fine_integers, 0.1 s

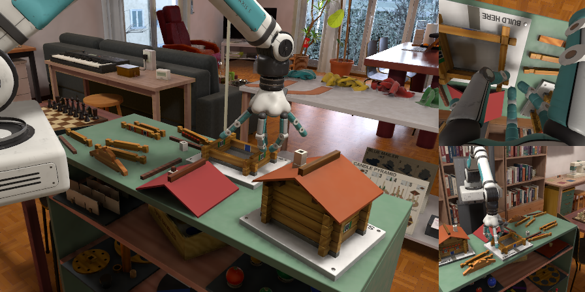R 669 11 95, -1 0 -100, -40 -92 0, 22, tips 0 -19 147, 113 -36 129, 11 16 147, -11 16 147, -110 -36 132. Base. Camera 87 -694 470, 49 78 -39, 85 -52 3
66893,1095,9482,-30762,6342,120,2234,0,-1921,14669,11281,-3614,12910,1113,1566,14693,-1105,1556,14675,-11012,-3562,13176,0,0,0

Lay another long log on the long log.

68014,-1733,9612,-30180,8745,61,2207,0,-1939,14675,11316,-3617,12879,1149,1599,14674,-1130,1583,14676,-11263,-3663,12925,-4,-14,1
